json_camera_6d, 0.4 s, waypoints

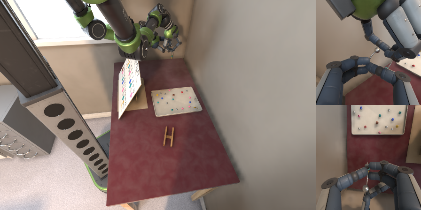R 96 -351 951, 13 75 65, -95 28 -13, 0, tips 0 -9 129, 12 9 131, -12 5 130. L 90 -398 985, 97 26 -1, -25 95 -18, 0, tips 0 3 129, 12 -6 132, -12 -6 132. Base. Camera 732, 2 -64 -77
{"right": {"position": [0.096, -0.351, 0.951], "rotation": [0.278, 0.605, -0.746, -0.952, 0.280, -0.128], "gripper": 0.000, "thumb": [0.000, -0.009, 0.129], "index": [0.012, 0.009, 0.131], "middle": [-0.012, 0.005, 0.130]}, "left": {"position": [0.090, -0.398, 0.985], "rotation": [0.041, -0.179, -0.983, -0.254, 0.950, -0.183], "gripper": 0.000, "thumb": [0.000, 0.003, 0.129], "index": [0.012, -0.006, 0.132], "middle": [-0.012, -0.006, 0.132]}, "base": [0.000, 0.000, 0.000]}

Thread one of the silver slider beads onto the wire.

{"right": {"position": [0.096, -0.343, 0.957], "rotation": [0.277, 0.606, -0.746, -0.952, 0.279, -0.127], "gripper": 0.000, "thumb": [0.000, -0.006, 0.128], "index": [0.012, 0.006, 0.129], "middle": [-0.012, 0.005, 0.130]}, "left": {"position": [0.090, -0.398, 0.985], "rotation": [0.040, -0.184, -0.982, -0.253, 0.949, -0.188], "gripper": 0.000, "thumb": [0.000, -0.002, 0.126], "index": [0.012, 0.000, 0.129], "middle": [-0.012, 0.000, 0.129]}, "base": [0.000, 0.000, 0.001]}
